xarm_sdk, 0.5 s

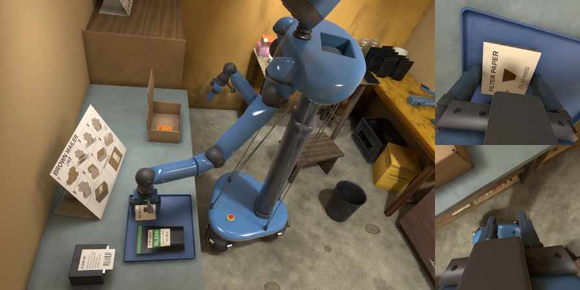R 396 -192 925, 38 1 -93, 0 -100 -1, 40. L 493 592 818, 0 0 -100, -93 -37 0, 94. Base. Camera 211 1308 1983, 4 -72 -69, -97 -20 16
right.set_servo_cartesian([396.2, -192.1, 924.7, -179.3, -22.1, -0.3])
right.set_gripper_position(364)
left.set_servo_cartesian([492.7, 592.1, 818.0, 179.9, -0.2, -68.3])
left.set_gripper_position(847)
base.move(0.0, 0.0, 0.0)

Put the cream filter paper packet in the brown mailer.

right.set_servo_cartesian([396.0, -192.3, 924.7, -179.3, -22.1, -0.3])
left.set_servo_cartesian([492.8, 592.2, 818.6, 180.0, -0.1, -68.3])
left.set_gripper_position(794)
